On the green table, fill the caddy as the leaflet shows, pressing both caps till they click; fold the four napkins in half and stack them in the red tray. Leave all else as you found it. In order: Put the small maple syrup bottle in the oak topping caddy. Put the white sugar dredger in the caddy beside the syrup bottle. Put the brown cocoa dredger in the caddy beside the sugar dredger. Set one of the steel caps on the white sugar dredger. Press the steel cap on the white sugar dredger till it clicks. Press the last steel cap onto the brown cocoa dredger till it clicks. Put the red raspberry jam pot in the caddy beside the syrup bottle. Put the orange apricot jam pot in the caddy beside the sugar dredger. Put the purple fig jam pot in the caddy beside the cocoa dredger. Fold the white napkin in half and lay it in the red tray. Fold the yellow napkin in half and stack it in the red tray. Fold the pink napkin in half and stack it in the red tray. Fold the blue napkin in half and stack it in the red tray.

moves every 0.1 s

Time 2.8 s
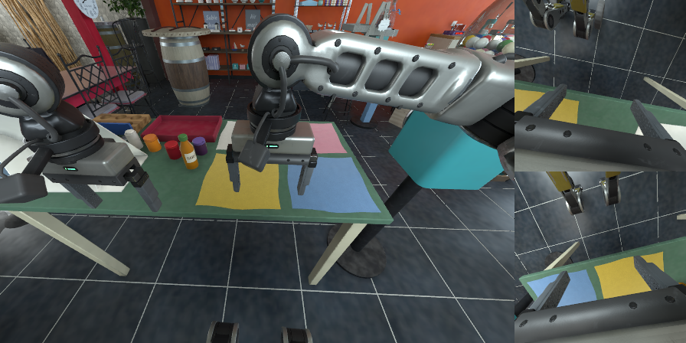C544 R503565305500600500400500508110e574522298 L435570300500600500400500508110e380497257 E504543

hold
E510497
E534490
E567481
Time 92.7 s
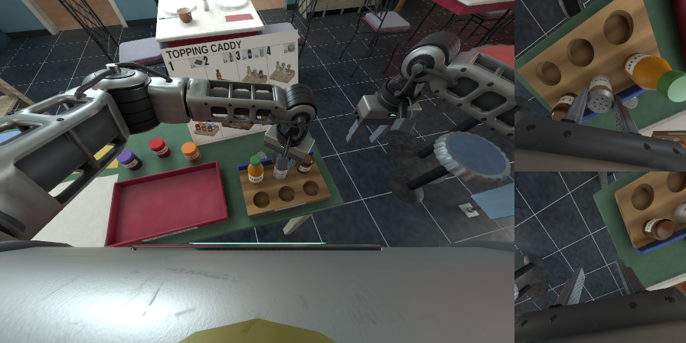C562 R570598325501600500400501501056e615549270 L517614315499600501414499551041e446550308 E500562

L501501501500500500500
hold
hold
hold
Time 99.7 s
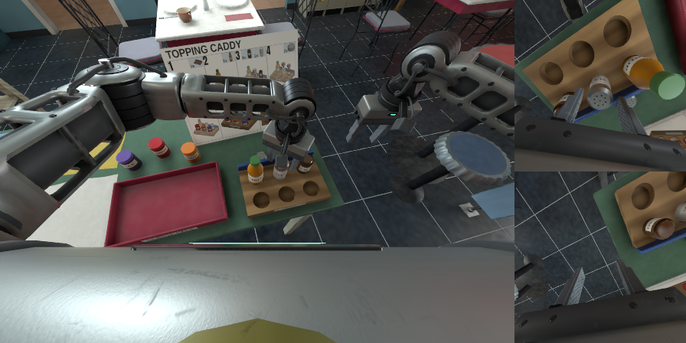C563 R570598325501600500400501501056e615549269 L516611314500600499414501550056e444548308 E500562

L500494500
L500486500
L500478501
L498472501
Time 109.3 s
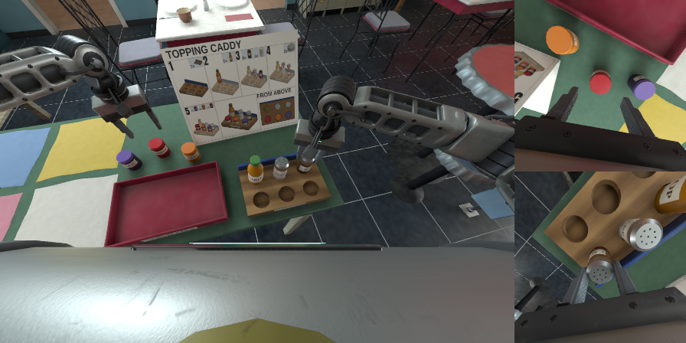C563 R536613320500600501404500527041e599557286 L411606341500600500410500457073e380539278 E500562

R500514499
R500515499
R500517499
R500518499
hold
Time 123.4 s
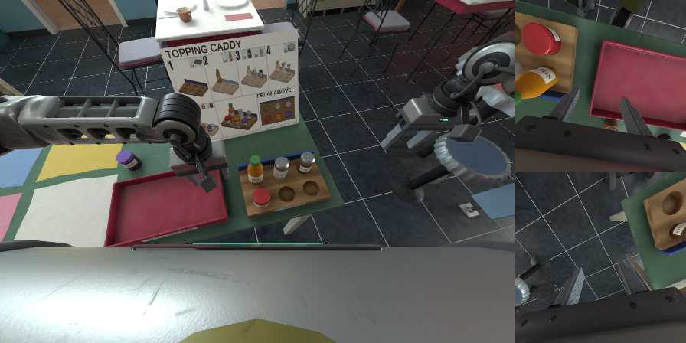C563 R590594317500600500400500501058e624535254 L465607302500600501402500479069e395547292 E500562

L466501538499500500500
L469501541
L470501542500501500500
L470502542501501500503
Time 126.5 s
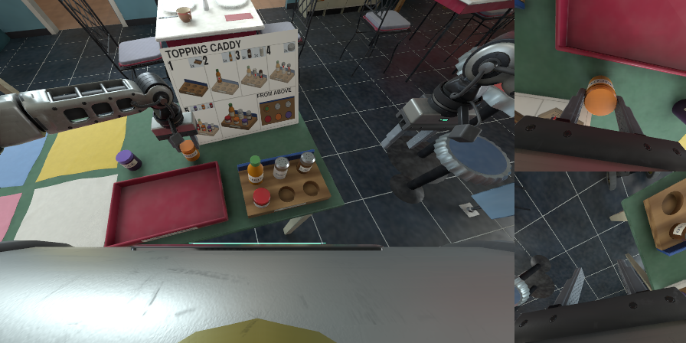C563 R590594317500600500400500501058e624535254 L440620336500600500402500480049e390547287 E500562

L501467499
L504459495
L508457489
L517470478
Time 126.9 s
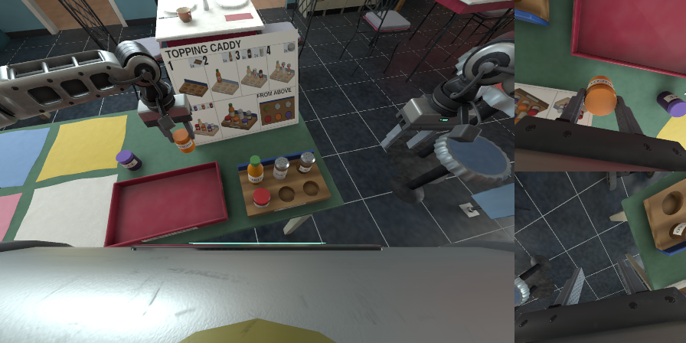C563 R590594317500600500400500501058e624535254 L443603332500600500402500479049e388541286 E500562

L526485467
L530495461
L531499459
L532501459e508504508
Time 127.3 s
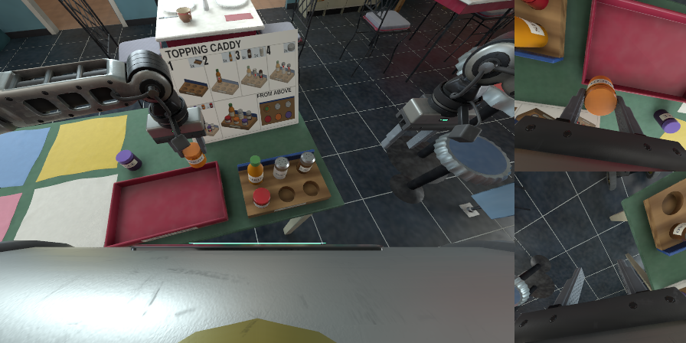C563 R590594317500600500400500501058e624535254 L454601318500600500402500479049e388541287 E500562

L532500459e512504511
L532499460
L532500460
L535500464
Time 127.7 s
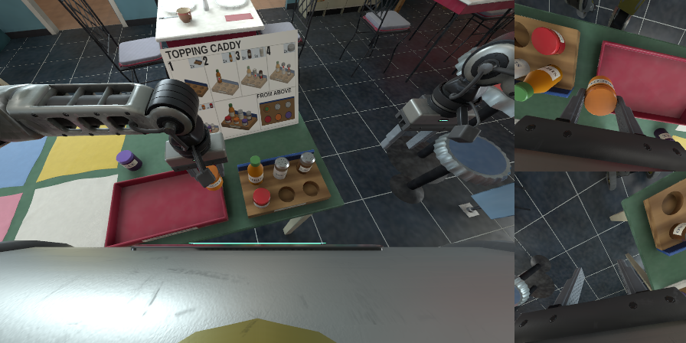C563 R590594317500600500400500501058e624536254 L469602298500600500402500479049e396544293 E500562

L539499469500499499500
L544499478
L548500488
L550500499
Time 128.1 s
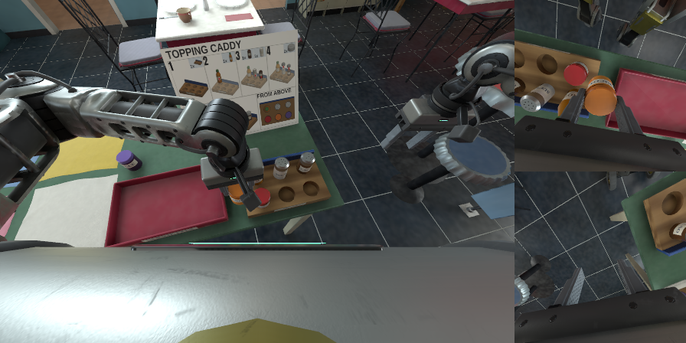C563 R590594317500600500400500501058e624536254 L489602290500600500402500479049e415550302 E500562

L550499507
L550499511
L549499512
L546500512
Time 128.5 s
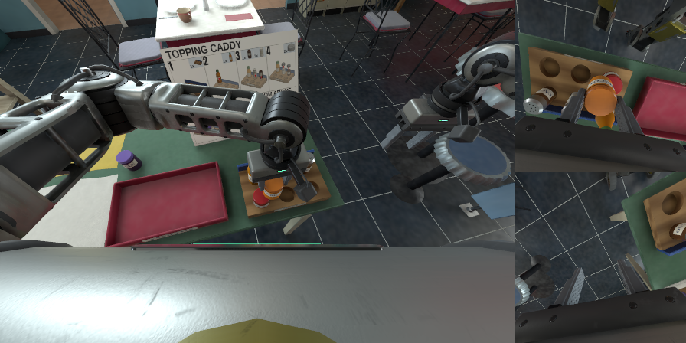C563 R590594317500600500400500501058e624536254 L510602294500600500402500478049e437551307 E500562

L539503511
L526512507
L514522504500500500500
L505524502
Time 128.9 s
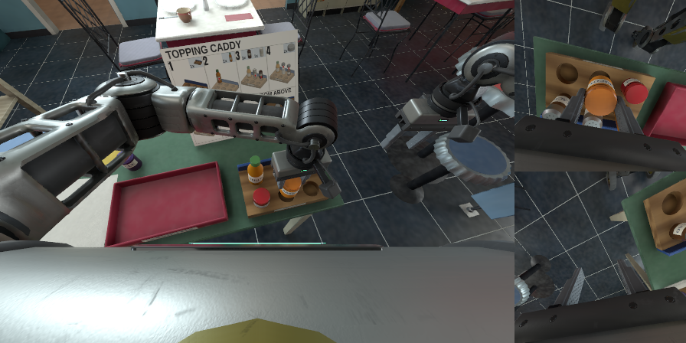C563 R590594317500600500400500501058e624536254 L520607296500600500402500478049e448552306 E500562

L500521501
L499515501
L499511500
L500506500
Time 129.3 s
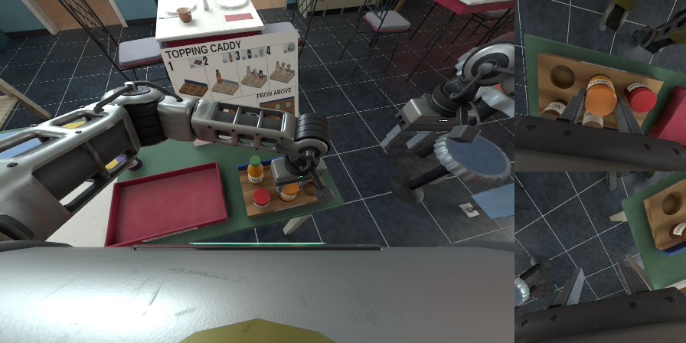C563 R590594317500600500400500501058e624536254 L520614296500600500402500478049e448555305 E500562

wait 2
L500499500
hold
L500501500
L500503500
L500505500
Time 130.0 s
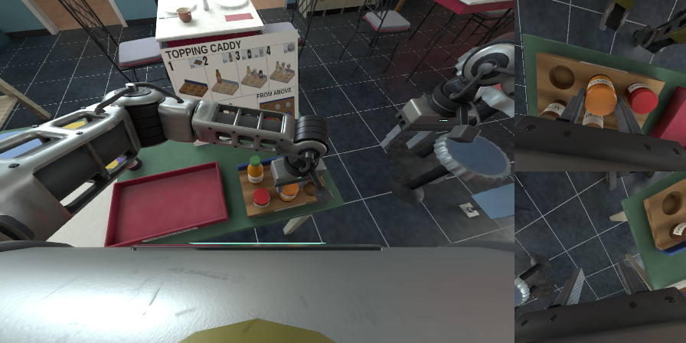C563 R590594317500600500400500501058e624536254 L520615296500600500402500478049e448556305 E500562

L500505500
L500505500
L500504500
L501504500
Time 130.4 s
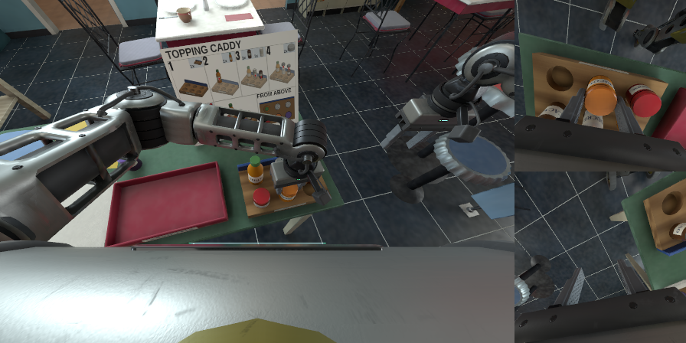C563 R590594317500600500400500501058e624536254 L520618296500600500402500478049e448557305 E500562

L501504500
L500505500
L500505500
L499504500
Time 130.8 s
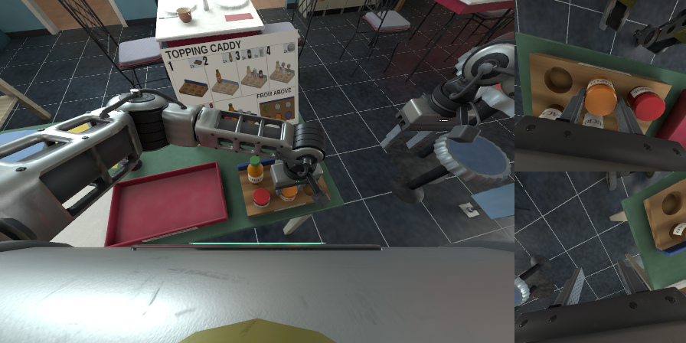C563 R590594317500600500400500501058e624536254 L520620296500600500402500478049e449558304 E500562

L500504500
L500505500
L500504500
L500503500
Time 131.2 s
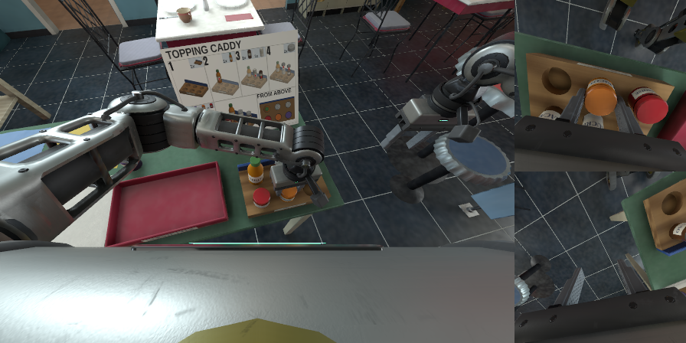C563 R590594317500600500400500501058e624536254 L520621297500600500402500479049e449558304 E500562

L500500500
hold
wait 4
L500500500500499500514
hold
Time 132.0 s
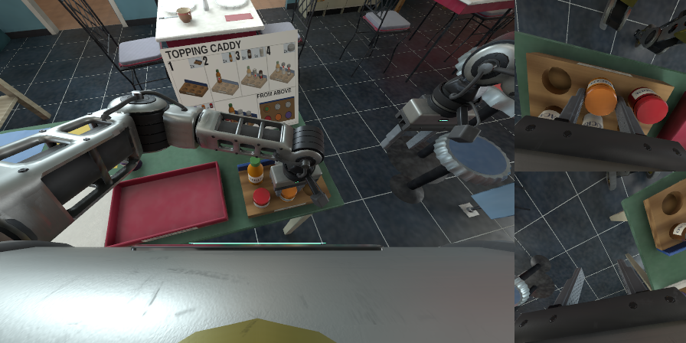C563 R590594317500600500400500501058e624536254 L520621297500600500403500478063e449558304 E500562

hold
hold
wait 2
L500493500
L500485500
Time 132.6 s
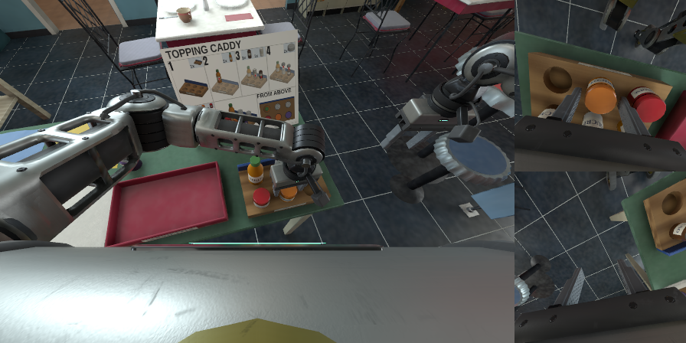C563 R590594317500600500400500501058e624536254 L520620296500600500403500478063e449558304 E500562

L499477500
L496472499
L482474497
L466481494
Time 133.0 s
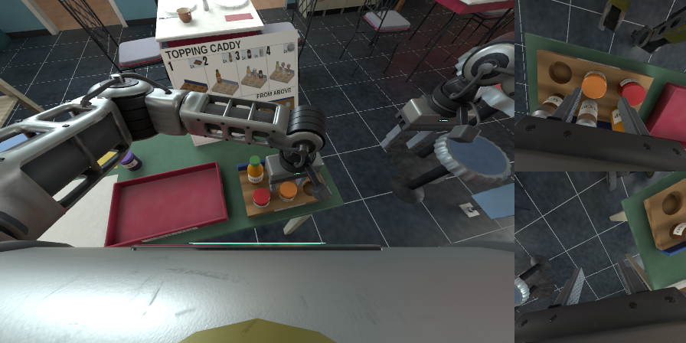C563 R590595317500600500400500501058e624536254 L515609296500600500403500478063e445553306 E500562

L456490492
L453497491
L452501491
L452501491500501500503
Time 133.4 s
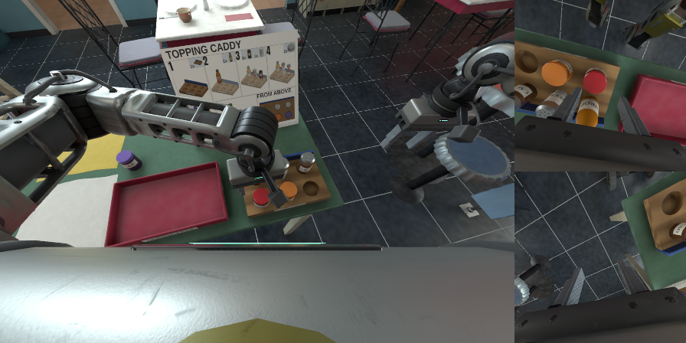C563 R590594317500600500400500501058e624536254 L494607292501600500403501478063e426551305 E500562

L452501492
L452501494
L451501498
L451500502
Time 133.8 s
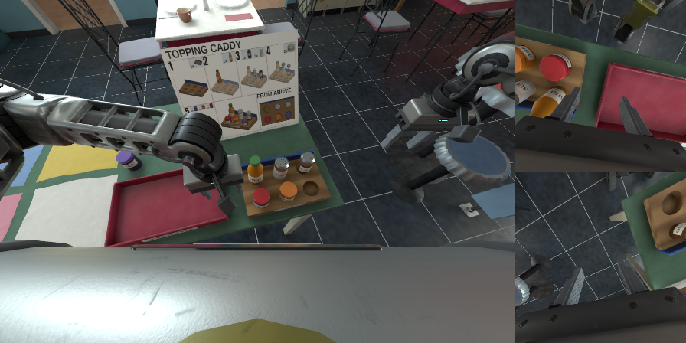C563 R590594317500600500400500501058e624536254 L476607290501600500402501478066e404548298 E500562

L452500507
L453501511499500501503
L454501516
L455501520
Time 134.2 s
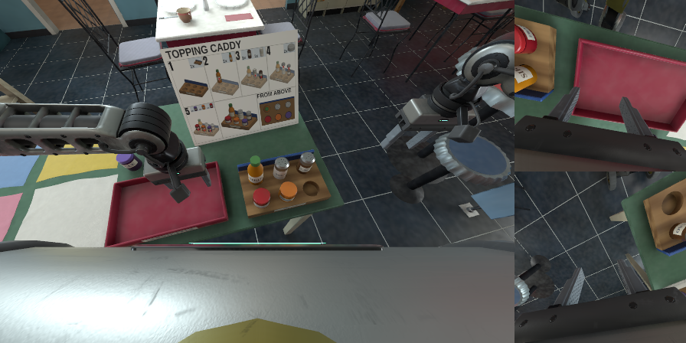C563 R590594317500600500400500501058e624536254 L455608295500600500402500479069e385542283 E500562

L456501521
L456501522501500500503
L456500522
L456500522
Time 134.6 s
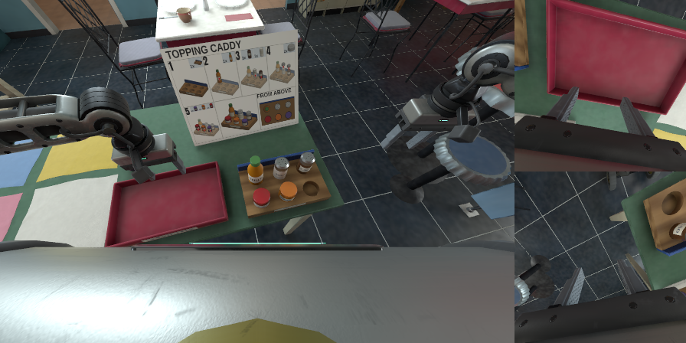C563 R590594317500600500400500501058e624536254 L436608305501600500402501478072e375537269 E500562

L457501522
L456501521
L456501521
L456501521
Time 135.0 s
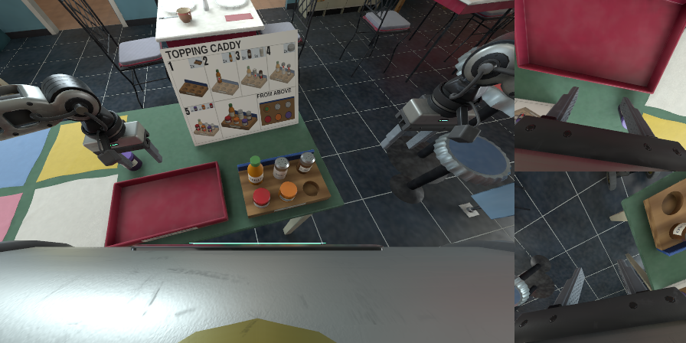C563 R590594317500600500400500501058e624536254 L415608315501600500402501478072e371534261 E500562

L456501522
L456501522
L457503521
L460507520
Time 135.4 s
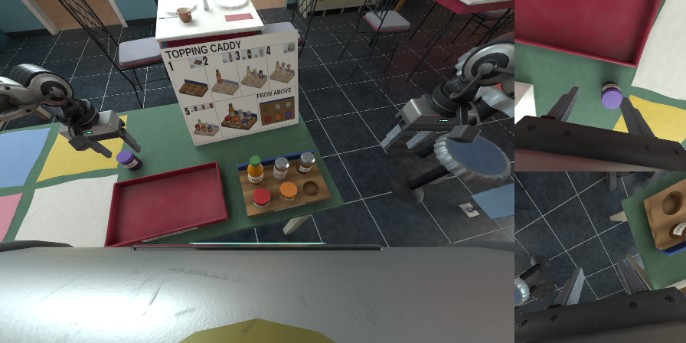C563 R590594317500600500400500501058e624536254 L396609325501600500402501478072e371534260 E500562

L470517515
L481526510
L491529504
L498525501e504506509
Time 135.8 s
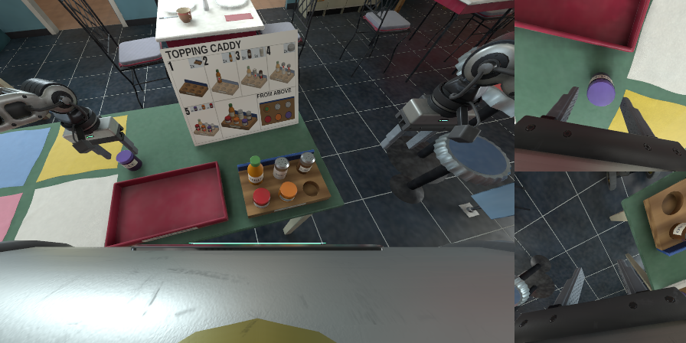C563 R590594317500600500400500501058e624536254 L389620328501600500402501478072e372537263 E500562

L501519500e503503507
L500513501
L500507500
hold
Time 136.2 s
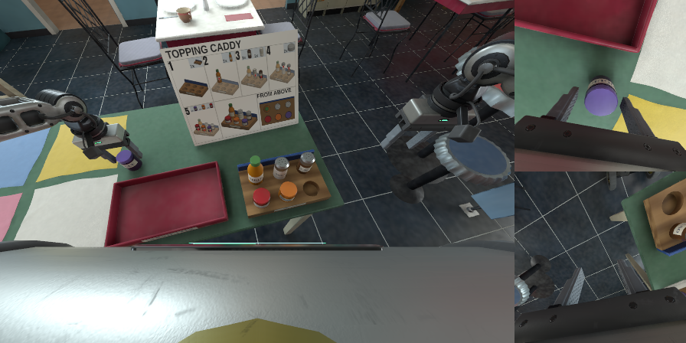C563 R590594317500600500400500501058e624536254 L389625328500600500402500478072e373538265 E500562

hold
L500500500500500500494
hold
hold
L500500500500500500494
